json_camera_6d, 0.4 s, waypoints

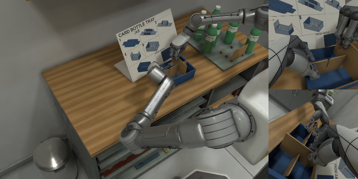R 245 -185 1480, -6 69 73, -81 39 -44, 0, tips 17 42 134, 25 57 136, 7 55 135, -11 47 60. L 163 -96 1454, 51 28 81, 53 64 -55, 0, tips 18 -40 122, 19 -63 124, 7 -47 80, -11 -43 71. Base. Camera 1115, 1 -66 -75
{"right": {"position": [0.245, -0.185, 1.480], "rotation": [0.579, 0.618, -0.532, -0.813, 0.386, -0.436], "gripper": 0.000, "thumb": [0.017, 0.042, 0.134], "index": [0.025, 0.057, 0.136], "middle": [0.007, 0.055, 0.135], "ring": [-0.011, 0.047, 0.060]}, "left": {"position": [0.163, -0.096, 1.454], "rotation": [0.674, -0.715, -0.183, 0.532, 0.642, -0.552], "gripper": 0.000, "thumb": [0.018, -0.040, 0.122], "index": [0.019, -0.063, 0.124], "middle": [0.007, -0.047, 0.080], "ring": [-0.011, -0.043, 0.071]}, "base": [0.000, 0.000, 0.000]}

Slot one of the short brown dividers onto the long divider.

{"right": {"position": [0.245, -0.160, 1.508], "rotation": [0.578, 0.619, -0.531, -0.813, 0.387, -0.435], "gripper": 0.000, "thumb": [0.014, 0.060, 0.127], "index": [0.023, 0.049, 0.132], "middle": [0.006, 0.047, 0.131], "ring": [-0.011, 0.046, 0.060]}, "left": {"position": [0.163, -0.096, 1.454], "rotation": [0.674, -0.716, -0.181, 0.532, 0.641, -0.553], "gripper": 0.000, "thumb": [0.018, -0.039, 0.122], "index": [0.019, -0.063, 0.124], "middle": [0.007, -0.047, 0.080], "ring": [-0.011, -0.043, 0.071]}, "base": [0.000, 0.000, 0.000]}
